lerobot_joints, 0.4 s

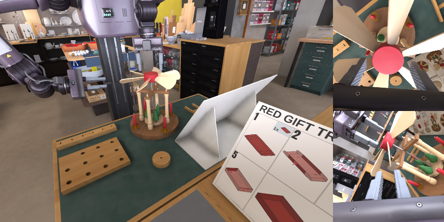R joints 37 82 -88 109 3 54 -83, 348 -169 257, 12 99 -10, 55 -15 -82, 20. L joints 109 18 -111 110 -70 12 143, 404 28 299, 0 0 -100, 62 79 0, 80. Torso joints 886. Base. Camera 1029 -287 483, -73 46 -50, 54 84 -3
{"right_j1.pos": 36.7, "right_j2.pos": 81.6, "right_j3.pos": -87.9, "right_j4.pos": 108.7, "right_j5.pos": 2.5, "right_j6.pos": 53.8, "right_j7.pos": -83.3, "right_grip.pos": 18, "left_j1.pos": 108.7, "left_j2.pos": 17.8, "left_j3.pos": -110.6, "left_j4.pos": 109.8, "left_j5.pos": -70.2, "left_j6.pos": 11.7, "left_j7.pos": 142.6, "left_grip.pos": 72, "t1.pos": 885.5, "forward.pos": 0.0, "left.pos": 0.0, "turn_left.pos": 0.0}

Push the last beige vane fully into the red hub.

{"right_j1.pos": 36.8, "right_j2.pos": 81.6, "right_j3.pos": -87.9, "right_j4.pos": 108.7, "right_j5.pos": 2.5, "right_j6.pos": 53.7, "right_j7.pos": -83.2, "right_grip.pos": 18, "left_j1.pos": 116.2, "left_j2.pos": 18.2, "left_j3.pos": -109.6, "left_j4.pos": 110.9, "left_j5.pos": -70.8, "left_j6.pos": 19.2, "left_j7.pos": 143.5, "left_grip.pos": 72, "t1.pos": 885.1, "forward.pos": 0.1, "left.pos": -0.1, "turn_left.pos": 0.0}
